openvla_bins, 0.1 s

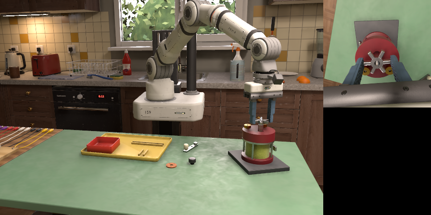R 323 38 986, 2 97 24, -97 7 -21, 51. Base. Camera 438, -2 -97 -24

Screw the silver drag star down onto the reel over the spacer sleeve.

128 128 128 129 168 138 95 128 128 128
